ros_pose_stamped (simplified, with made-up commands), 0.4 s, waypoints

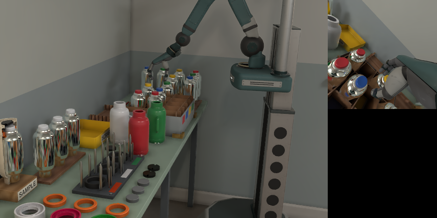R 520 -22 236, 1 0 -100, 100 -8 1, 53, tips 15 13 124, 24 80 125, 6 80 125. Base. Camera 312 2149 689, 8 -96 -27, -100 -9 4
pose: {position: {x: 0.5201, y: -0.0218, z: 0.2361}, orientation: {x: 0.736, y: 0.677, z: 0.005, w: 0.004}}
gripper: {position: 0.0525}
thumb: {thumb_x: 0.0151, thumb_y: 0.0129, thumb_z: 0.1243}
index: {index_x: 0.0241, index_y: 0.0805, index_z: 0.1254}
middle: {middle_x: 0.0065, middle_y: 0.0803, middle_z: 0.1250}
base: {forward: 0.0000, left: 0.0000, turn_left: 0.000}

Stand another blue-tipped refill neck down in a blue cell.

pose: {position: {x: 0.5527, y: -0.1671, z: 0.2371}, orientation: {x: 0.820, y: 0.572, z: 0.001, w: 0.004}}
gripper: {position: 0.0528}
thumb: {thumb_x: 0.0152, thumb_y: 0.0130, thumb_z: 0.1243}
index: {index_x: 0.0241, index_y: 0.0810, index_z: 0.1254}
middle: {middle_x: 0.0064, middle_y: 0.0807, middle_z: 0.1250}
